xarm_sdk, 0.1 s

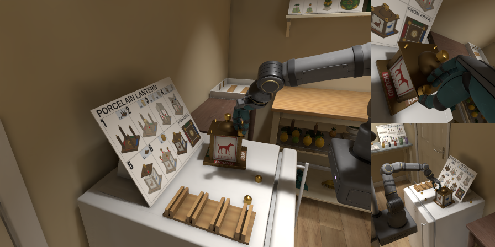R 467 137 141, 0 1 -100, 64 -77 -1, 27, tips 13 20 104, 17 60 106, 3 59 106. Base. Camera 343 825 459, 39 -83 -40, -91 -41 -3
arm.set_servo_cartesian([467.5, 136.8, 140.7, -179.7, -0.1, 40.0])
arm.set_gripper_position(289)
arm.move_thumb(12.6, 19.7, 104.3)
arm.move_index(17.4, 60.1, 105.8)
arm.move_middle(3.1, 59.4, 105.7)
base.move(0.0, 0.0, 0.0)

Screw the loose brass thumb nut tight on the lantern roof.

arm.set_servo_cartesian([466.8, 137.1, 139.9, -179.9, -0.1, 74.5])
arm.move_thumb(12.7, 19.4, 104.3)
arm.move_index(17.4, 60.3, 105.8)
base.move(0.0, -0.2, 0.0)
